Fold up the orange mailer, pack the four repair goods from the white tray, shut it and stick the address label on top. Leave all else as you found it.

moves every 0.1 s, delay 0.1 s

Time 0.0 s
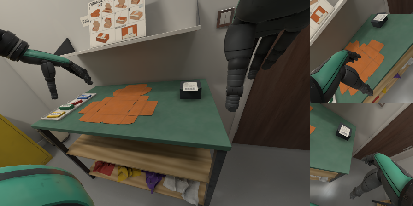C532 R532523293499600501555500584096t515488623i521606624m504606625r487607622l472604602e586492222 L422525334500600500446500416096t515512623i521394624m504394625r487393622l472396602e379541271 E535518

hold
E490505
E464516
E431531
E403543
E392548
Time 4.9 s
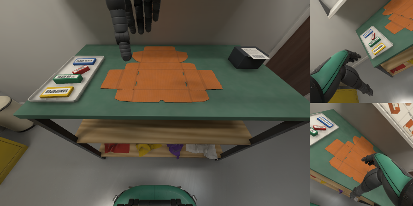C551 R490516302499600500500500600096t515488623i521606624m504606625r487607622l472604602e574485272 L375518276500600500500500400096t515512623i521394624m504394625r487393622l472396602e373534200 E500533

hold
hold
hold
R500500500 L500500500
R500501500e501497499 L500501500e501497495
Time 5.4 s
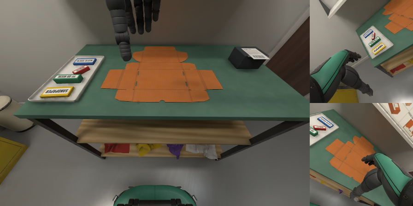C551 R490516302499600500500500600096t515488623i521606624m504606625r487607622l472604602e574485272 L375518276500600500500500400096t515512623i521394624m504394625r487393622l472396602e374534200 E500533

Re501494499 Le502494491
Re502491498 Le502491489
Re502489498 Le502489488
Re502488497 L500501500e503488486
R500502500e502486497 Le503485484
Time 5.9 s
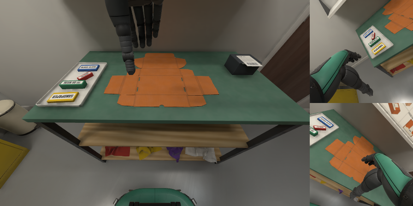C549 R490524306499600500500500600096t515488623i521606624m504606625r487607622l472604602e575489275 L375525280500600500500500400096t515512623i521394624m504394625r487393622l472396602e374538199 E500533

Re502485497 Le503485484
Re502483496 Le503483483
Re501484496 Le503482484
R501500500e501485496 Le503483486
R501500500e501486497 Le503485488
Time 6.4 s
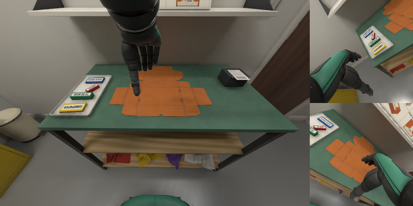C545 R490538312499600500500500600096t515488623i521606624m504606625r487607622l472604602e575494279 L375539286500600500500500400096t515512623i521394624m504394625r487393622l472396602e376543197 E500533

Re500486498 Le503485488
Re500484497 Le503482487
R500500499e499484497 L500500499e503482488
R500500499e499485497 Le502483489
Re499486498 L500499500e502484491
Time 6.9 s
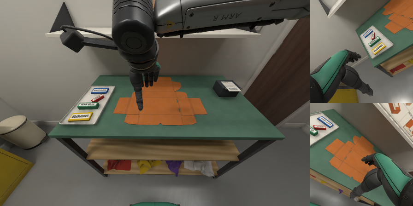C542 R490551318499600500500500600096t515488623i521606624m504606625r487607622l472604602e575499284 L375553292500600500500500400096t515512623i521394624m504394625r487393622l472396602e378547197 E500533

R500500500e499486498 Le502483490
R500499500e499487498 Le502484491
Re500491499 L500500499e501489494
R500499500 Le501495496
L500499500
